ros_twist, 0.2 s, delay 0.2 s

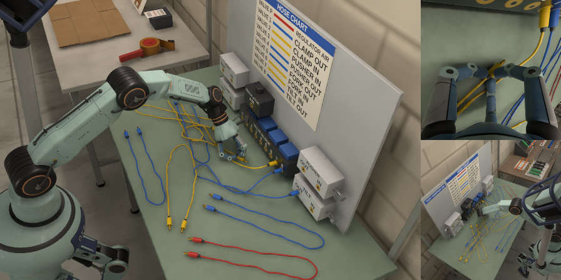R 604 242 9, 43 -40 -81, -28 -91 30, 12, tips 0 -14 133, 12 7 133, -12 8 132. Base. Camera 485 -798 1105, 1 72 -70, 100 -2 0

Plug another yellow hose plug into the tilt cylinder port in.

twist: {linear: {x: 0.000, y: 0.000, z: 0.000}, angular: {x: 0.00, y: 0.00, z: 0.00}}
gripper: {position: 0.007}
thumb: {thumb_x: 0.000, thumb_y: 0.008, thumb_z: 0.000}
index: {index_x: -0.008, index_y: -0.008, index_z: -0.004}
middle: {middle_x: -0.005, middle_y: 0.002, middle_z: -0.002}
cmd_vel: {linear: {x: 0.000, y: 0.000}, angular: {z: 0.00}}
